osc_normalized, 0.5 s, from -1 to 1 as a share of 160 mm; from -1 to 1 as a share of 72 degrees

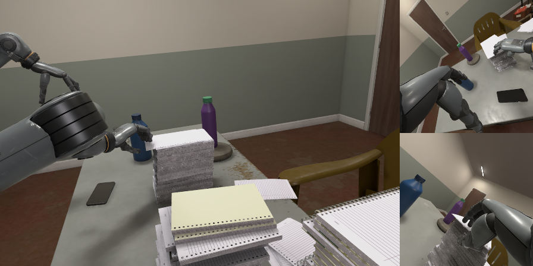R 664 -173 958, 66 -9 -74, 74 -11 67, 32, tips 16 23 124, 26 71 125, 6 71 124, -15 71 121. L 597 115 1128, -1 0 -100, -86 50 1, 96, tips 17 13 122, 29 -106 123, 6 -107 125, -18 -107 121. Camera 7 -822 1300, 80 49 -33, 49 -87 -8

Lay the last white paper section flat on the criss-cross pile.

[0.129, -0.106, 0.008, 0.000, 0.000, 0.000, 0.53, -0.001, 0.044, 0.000, 0.002, -0.032, 0.000, 0.000, -0.032, 0.000, -0.002, -0.032, 0.000, 0.000, 0.000, 0.000, 0.000, 0.000, 0.000, -1.00, 0.000, 0.000, 0.000, 0.000, 0.000, 0.000, 0.000, 0.000, 0.000, 0.000, 0.000, 0.000]
